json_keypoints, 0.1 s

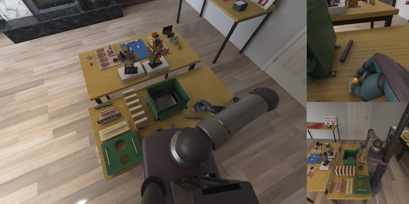R 397 -253 43, 7 64 -76, 99 -11 0, 4, tips 15 33 124, 16 59 125, 6 44 71, -10 40 63, -21 39 57. Base. Camera 5 142 982, 46 -6 -88, -14 -99 0
{"arm": {"points": [388.5, -329.9, 134.7, 385.0, -251.7, 42.9, 408.6, -254.2, 43.0], "thumb": [15.2, 32.6, 123.9], "index": [15.7, 59.2, 125.0], "middle": [6.3, 43.6, 71.4], "ring": [-10.0, 40.1, 63.0], "little": [-21.1, 39.4, 56.9]}, "base": [0.0, 0.0, 0.000]}

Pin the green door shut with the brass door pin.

{"arm": {"points": [388.3, -330.6, 144.9, 386.6, -252.7, 53.1, 406.5, -254.8, 53.1], "thumb": [16.3, 43.7, 120.3], "index": [17.4, 47.7, 120.6], "middle": [6.3, 43.5, 69.0], "ring": [-10.1, 40.1, 60.7], "little": [-20.1, 39.4, 54.9]}, "base": [-0.1, 0.0, 0.000]}
